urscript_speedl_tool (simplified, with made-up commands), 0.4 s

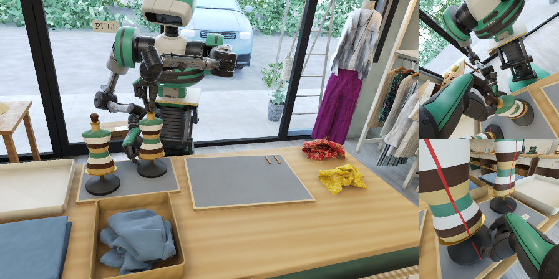R -230 658 1000, 51 79 -34, -57 1 -82, 21, tips 16 22 125, 15 72 125, 6 43 74, -10 41 66, -21 39 59. L -185 411 975, -1 100 1, 39 1 -92, 16, tips 15 -28 124, 23 -60 126, 5 -59 124, -10 -43 56, -22 -42 51. Base. Camera 697, 3 48 88, 100 -7 0

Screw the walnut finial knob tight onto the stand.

right: speedl(in_tool([0.000, 0.000, 0.000, 0.00, 0.00, 0.00]), a=5)
right: rq_move(198)
right: set_thumb([0.000, 0.000, 0.000])
right: set_index([0.000, 0.000, 0.000])
right: set_middle([0.000, 0.000, 0.000])
right: set_ring([0.000, 0.000, 0.000])
right: set_little([0.000, 0.000, 0.000])
left: speedl(in_tool([-0.002, 0.000, 0.000, -0.02, 0.00, -1.72]), a=5)
left: rq_move(171)
left: set_thumb([0.000, 0.026, 0.001])
left: set_index([0.001, -0.029, 0.000])
left: set_middle([0.000, -0.026, 0.003])
left: set_ring([0.000, 0.001, 0.008])
left: set_little([0.000, 0.000, 0.000])
set_base([0.000, 0.000, 0.000])
